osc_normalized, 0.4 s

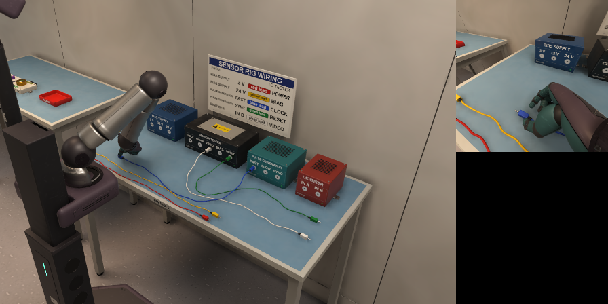R 413 210 37, -11 56 -82, 98 18 0, 14, tips 15 26 124, 15 67 125, 6 43 74, -10 40 66, -22 39 60. Base. Camera -628 -1135 1077, 69 49 -53, 60 -80 3

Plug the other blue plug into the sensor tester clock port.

[-0.007, 0.044, -0.097, 0.000, 0.000, 0.000, 0.72, 0.000, 0.000, 0.000, 0.000, 0.000, 0.000, 0.000, 0.000, 0.000, 0.000, 0.000, 0.000, 0.000, 0.000, 0.000, 0.000, 0.000, 0.000]
